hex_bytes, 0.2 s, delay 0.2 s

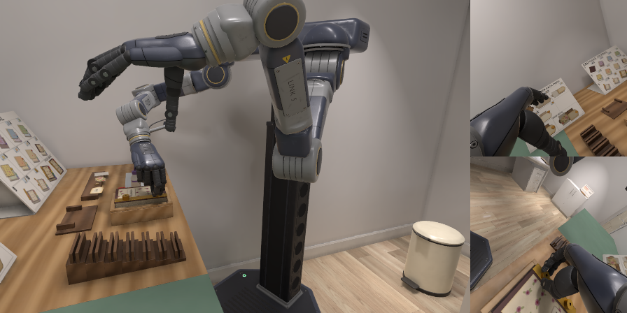R -222 290 707, 0 100 0, 61 0 -79, 9, tips 14 34 124, 24 57 126, 7 58 125, -10 43 56, -22 42 51. L -151 33 404, -47 87 17, 88 44 16, 96, tips 15 12 123, 21 -106 124, 4 -106 125, -13 -107 122, -28 -104 102. Base. Camera 371, 0 25 97, 100 -2 0

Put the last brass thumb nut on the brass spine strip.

7FE80680180C7F1BF6FFF800800800800800800800800800800800800800800800800800800800800800000800800800800800800800800800800800800800800800800800800
